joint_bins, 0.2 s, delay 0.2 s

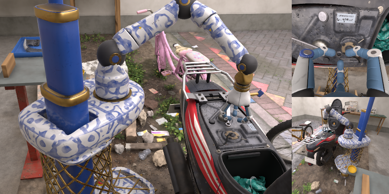R joints 27 55 -49 93 53 58 62, 334 -428 57, 6 4 -100, -92 -39 -7, 28, tips 0 -22 133, 19 11 133, -19 11 133. Torso joints 480. Base. Camera -672 -775 705, 68 55 -49, 64 -76 3

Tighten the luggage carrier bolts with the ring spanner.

134 133 132 125 130 126 124 51 128 128 128 128 128 128 128 128 128 128 128 128 128
